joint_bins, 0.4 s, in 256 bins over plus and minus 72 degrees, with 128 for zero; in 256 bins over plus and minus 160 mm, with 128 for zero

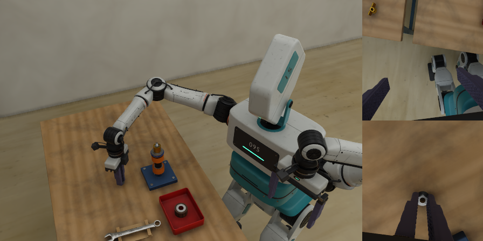R joints 109 59 -118 84 -79 79 -101, 500 -406 16, 0 0 -100, -83 -55 0, 16. L joints -2 133 44 115 -34 98 -132, 279 247 300, 0 0 -100, 0 -100 0, 128. Torso joints 274. Base. Camera 924 501 1129, -50 -59 -63, -76 65 0

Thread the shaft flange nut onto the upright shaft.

141 128 129 129 132 141 126 18 128 128 128 128 128 128 128 255 129 128 128 128
